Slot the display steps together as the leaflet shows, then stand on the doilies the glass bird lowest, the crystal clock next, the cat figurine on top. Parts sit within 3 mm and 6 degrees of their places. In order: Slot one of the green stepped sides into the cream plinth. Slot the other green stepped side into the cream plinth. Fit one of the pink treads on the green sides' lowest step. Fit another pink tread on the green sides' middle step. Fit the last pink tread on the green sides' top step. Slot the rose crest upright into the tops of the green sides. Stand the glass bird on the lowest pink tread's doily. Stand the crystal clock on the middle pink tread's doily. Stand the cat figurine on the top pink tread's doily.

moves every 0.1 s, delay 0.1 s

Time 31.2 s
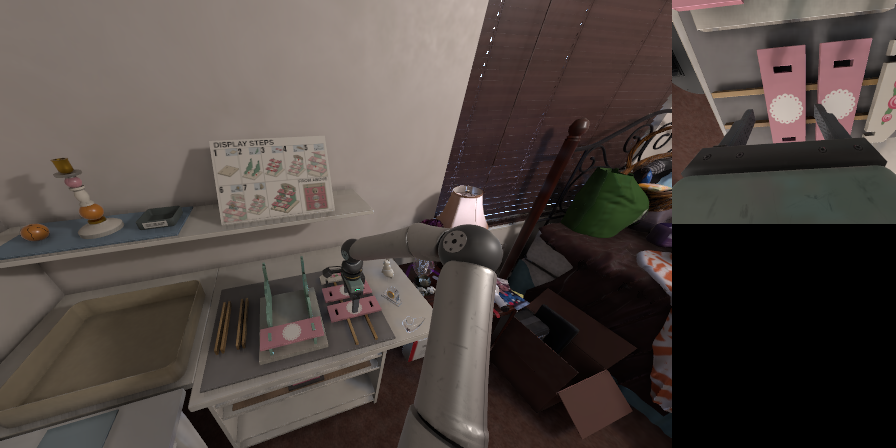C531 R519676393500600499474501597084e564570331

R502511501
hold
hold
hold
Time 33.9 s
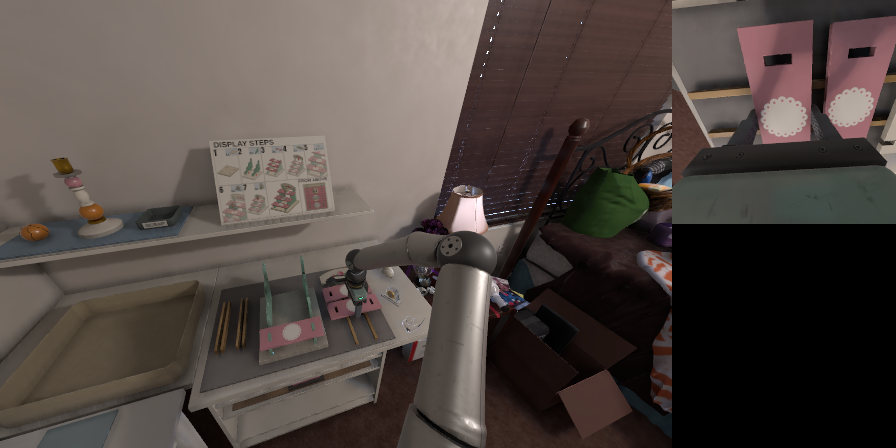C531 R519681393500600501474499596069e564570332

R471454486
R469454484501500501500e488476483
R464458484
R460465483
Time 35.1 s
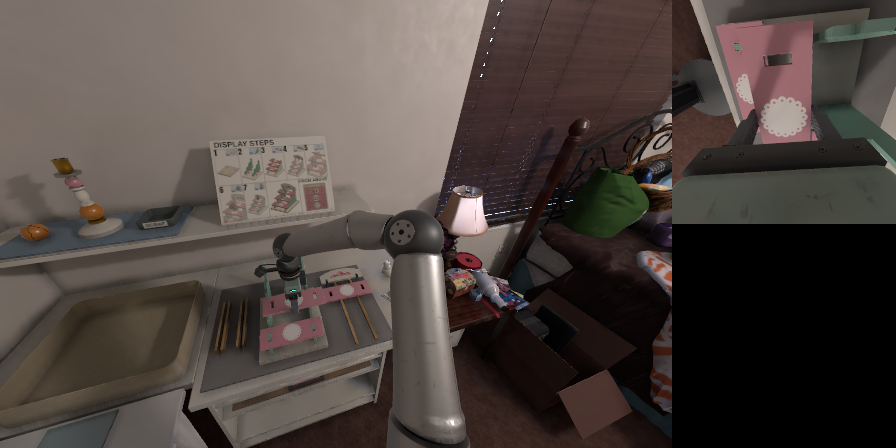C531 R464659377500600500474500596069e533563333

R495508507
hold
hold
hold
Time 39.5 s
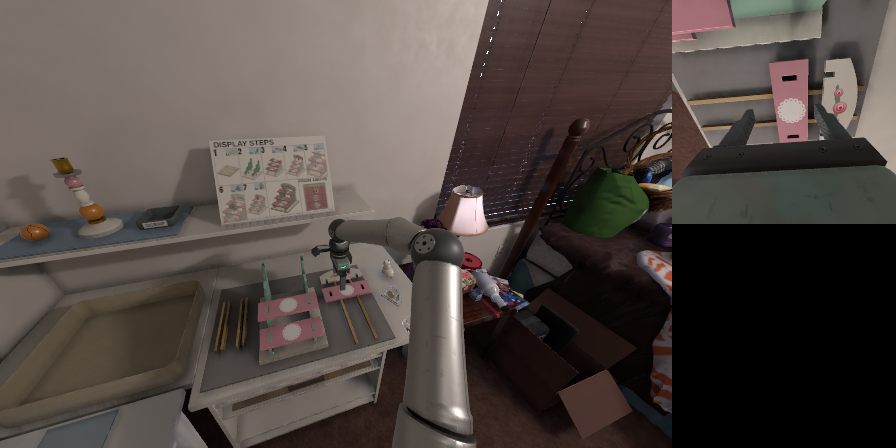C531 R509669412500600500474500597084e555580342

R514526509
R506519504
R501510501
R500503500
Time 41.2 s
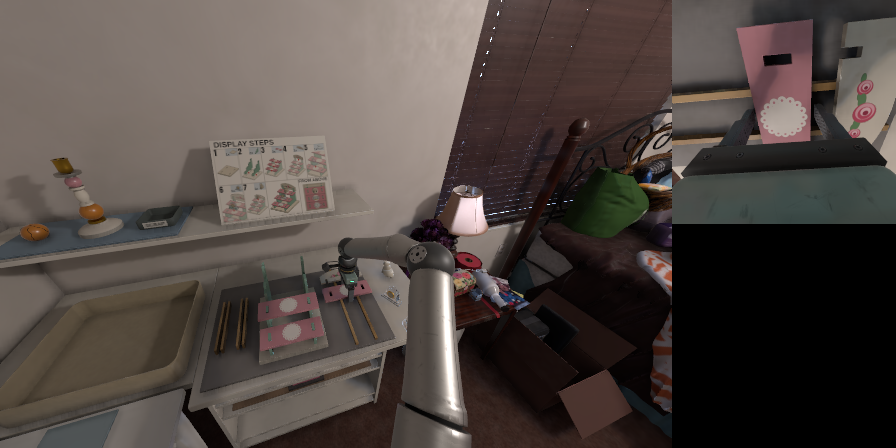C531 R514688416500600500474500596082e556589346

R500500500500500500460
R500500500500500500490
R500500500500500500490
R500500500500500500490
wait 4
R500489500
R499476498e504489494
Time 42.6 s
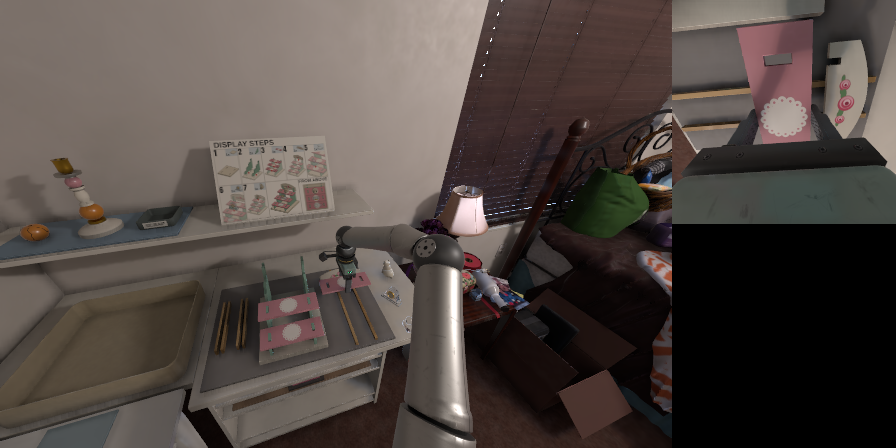C531 R510668412499600500474500596069e556578340

R480451484
R474455482e492478486
R465465481
R458475480
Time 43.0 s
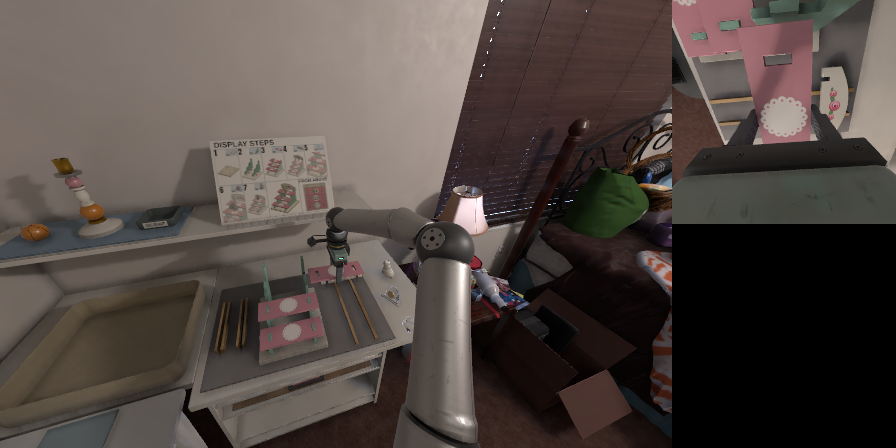C531 R498649404498600500474500597069e552567334

R451484480
R449492481500500499500
R447500485
R447505488500500499500e468508510
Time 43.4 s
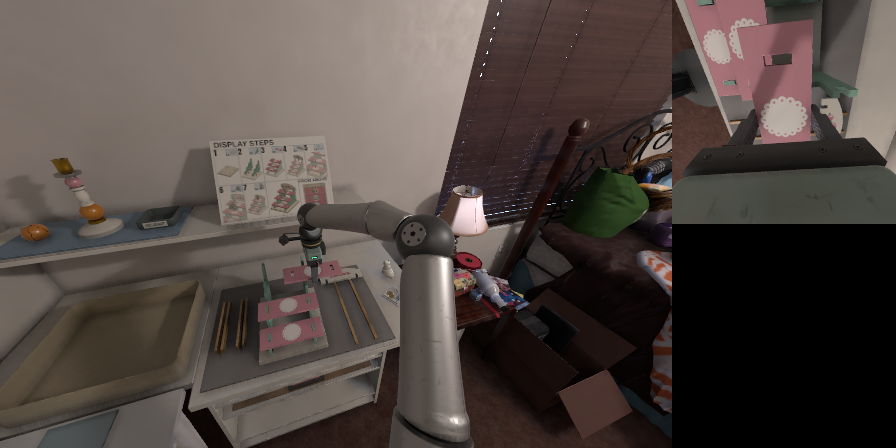C531 R476644396499600500474500597069e539565334

R452509493500500499500e469512512
R459510497e471513511
R473512503501500500500e479513510
R487512508501500500500
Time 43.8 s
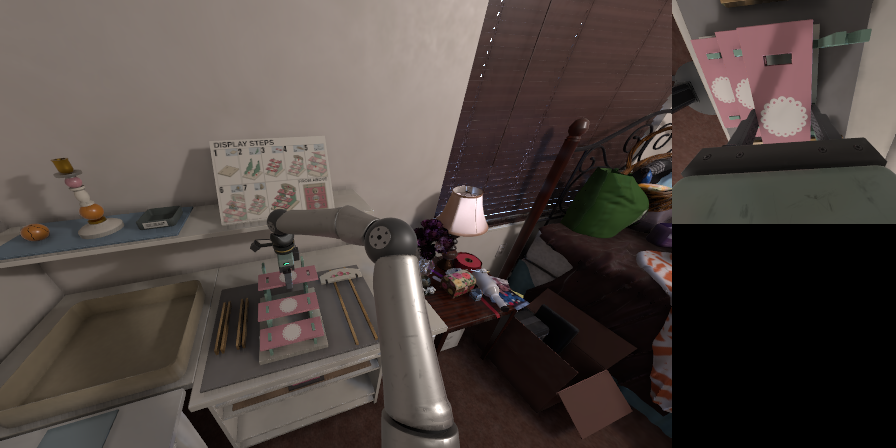C531 R459649395500600500474500597069e527570339

R496507507
hold
hold
R500500500
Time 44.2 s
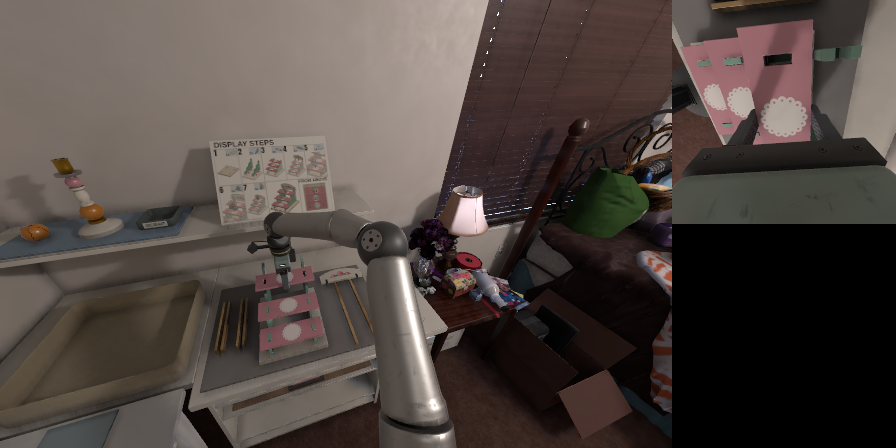C531 R457651396500600500474500597069e526572340

R500501500
R500502500
R500504501
R500505500
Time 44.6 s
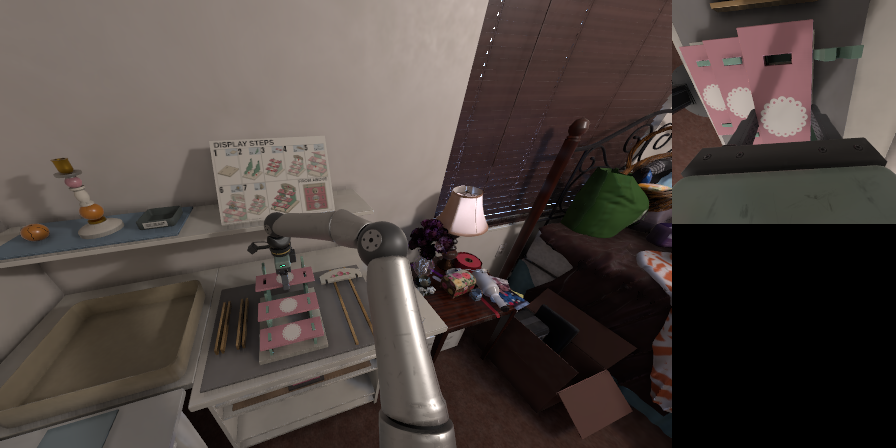C531 R457652396500600500474500597069e525572340

R500505500
R500505500
R500506500
R499506499
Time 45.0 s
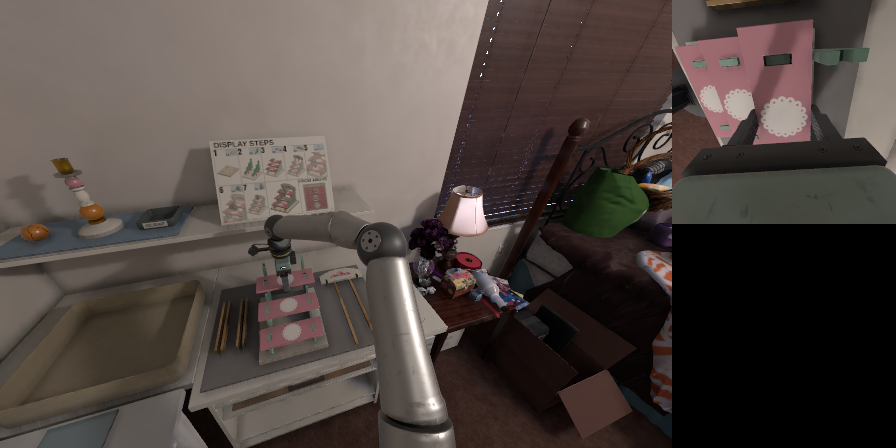C531 R457654397500600501474499597069e525573341

R499507500
R499508500
R500508500
R500509500
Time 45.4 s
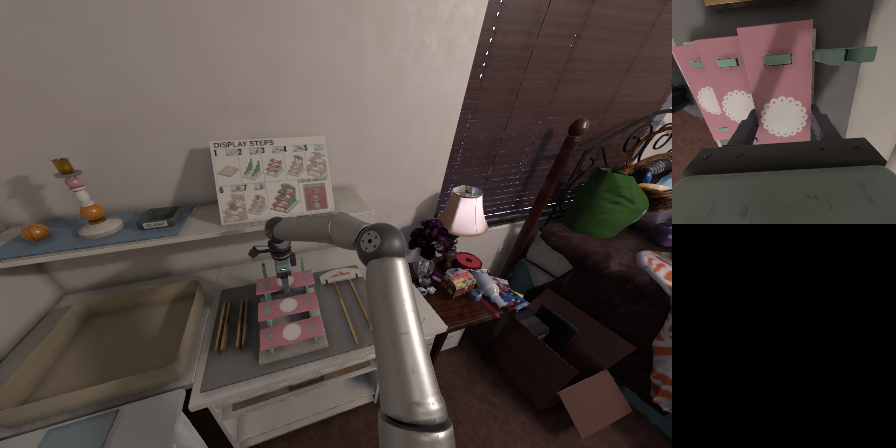C531 R457655397500600500474500596069e525574342

R500510500
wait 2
R500506500500500500515
R500501500
R500500500
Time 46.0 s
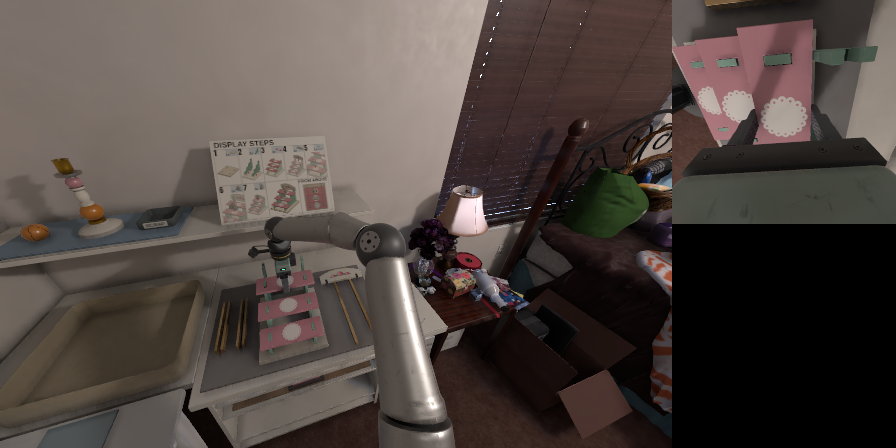C531 R457655396500600500474500596069e525574341

hold
hold
hold
hold
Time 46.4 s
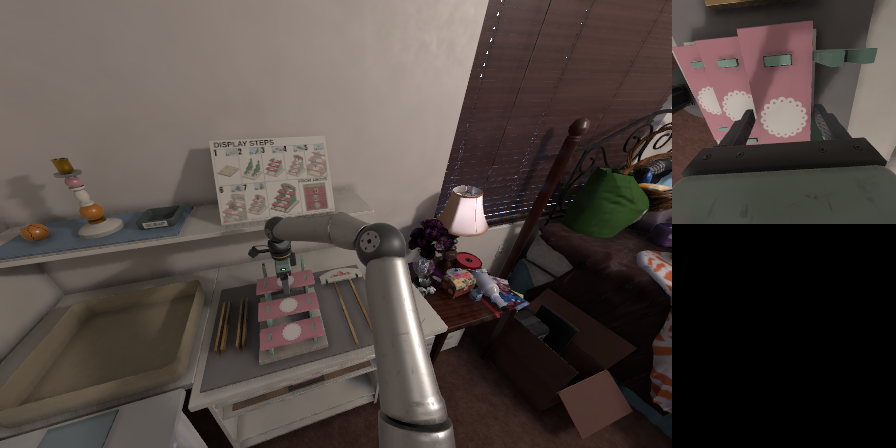C531 R457655396500600500474500596084e525574341

hold
R501490500500500500506
R503478503501500499500
R511469512505501499500
R521468522510501498500
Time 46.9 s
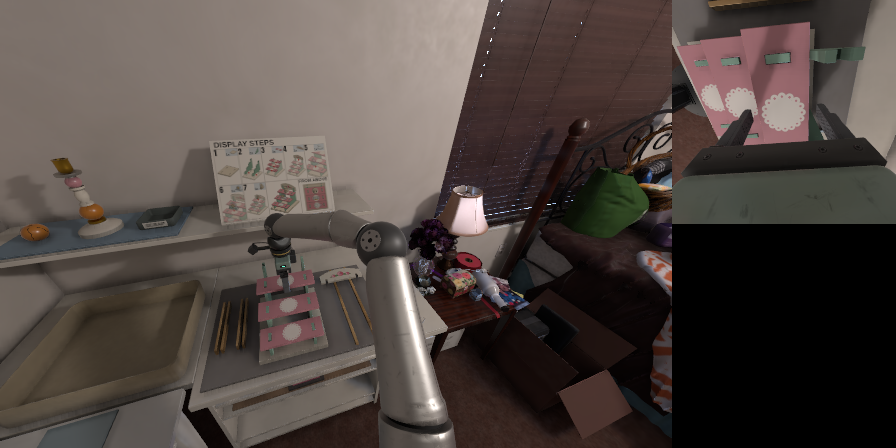C531 R458649398501600502474498596090e526570339

R533473530516501495500e513481485
R540483535520502493500e513481485
R542499536519502493500e512488489
R541514533514502495500
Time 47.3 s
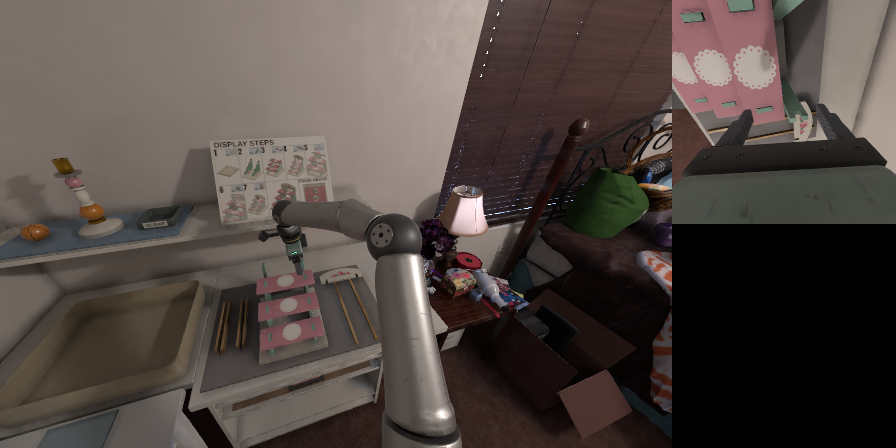C531 R473639411509596526475476594090e531563333

R537528528508501497500
R534536524
R531539522502500499500
R531540522
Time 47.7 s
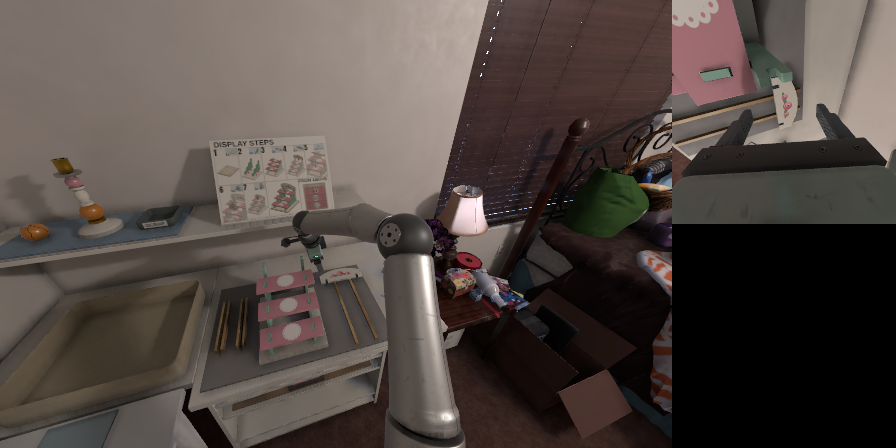C531 R489652423513592536475468591090e536568337

R530539521
R531539521501501499500e513524515
R529535520502501499500
R524532518
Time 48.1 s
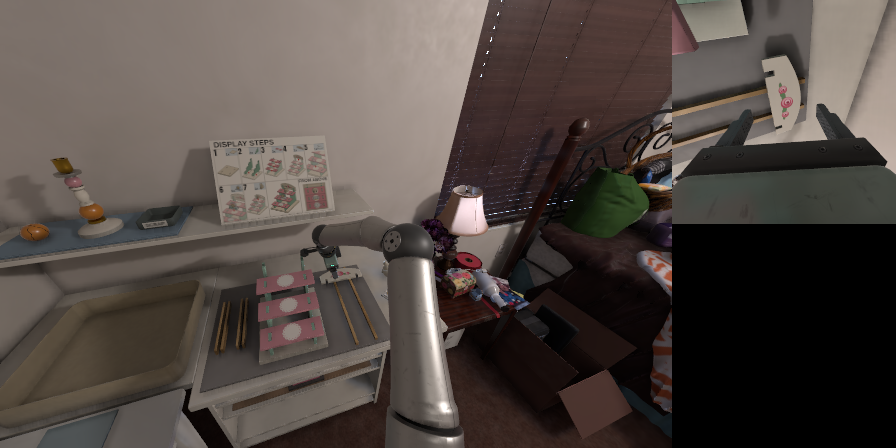C531 R503669432514592537475467591090e541578343

R515525513501500500500
R508518508
R502508504
hold
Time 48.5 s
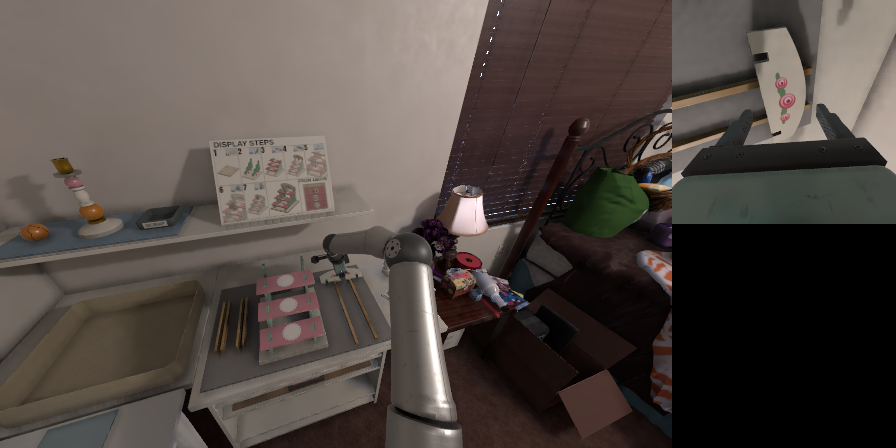C531 R509679438514591538475466591090e542584347

R500500500
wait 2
R499504502496500498500
R499508505491500497500
R498510506489500497500
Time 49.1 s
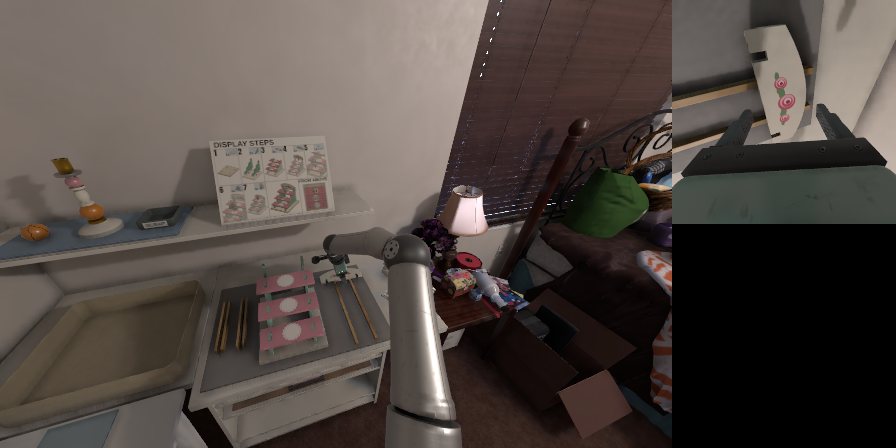C531 R509680439516593534475470592090e540588349

R499509505488500497500
R498510503488500497500
R499511502488500496500
R500509501489500497500
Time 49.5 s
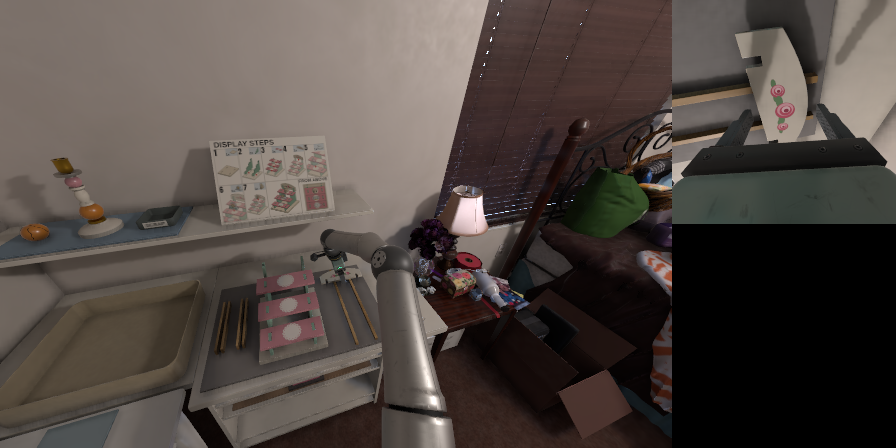C531 R508685440520596517474489596090e533601354

R500507500491500498500
R501504500495500498500
hold
R500500500
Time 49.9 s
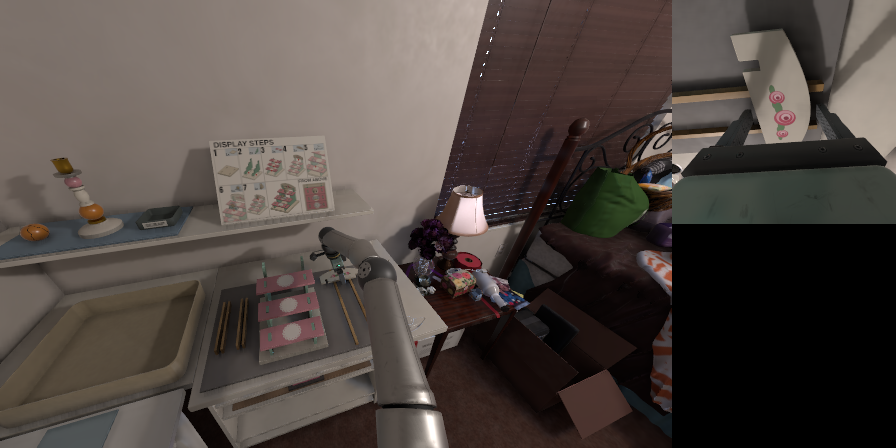C531 R508687440523597506473500596090e528608356

hold
R500500500501500500460
R500500500500500500460
R500500500500500500460
